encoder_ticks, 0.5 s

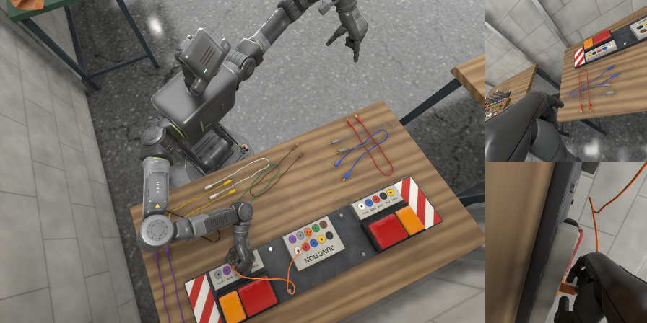R joints 116 42 -131 111 -156 104 -126, 550 -385 884, 4 -94 -33, 99 0 12, 13, tips 17 27 106, 17 66 108, 6 44 69, -10 42 62, -22 40 54. L joints 21 98 40 104 100 -102 19, 356 452 1137, 0 0 -100, -100 0 0, 72, tips 15 12 123, 15 -106 124, 6 -44 75, -10 -40 66, -21 -39 59. Torso joints 181. Base. Camera 517 -243 1781, -23 21 -95, 75 66 -4
3362,2524,563,3307,275,3228,618,13,17,27,106,17,66,108,6,44,69,-10,42,62,-22,40,54,2284,3157,2502,3235,3189,891,2270,72,15,12,123,15,-106,124,6,-44,75,-10,-40,66,-21,-39,59,181,0,0,2048

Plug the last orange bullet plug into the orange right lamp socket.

3405,2554,600,3306,366,3166,540,11,17,28,106,17,66,108,6,43,74,-10,41,64,-21,39,59,2284,3157,2502,3235,3189,891,2270,72,15,12,123,16,-106,124,6,-43,74,-10,-40,66,-21,-39,59,181,0,0,2048
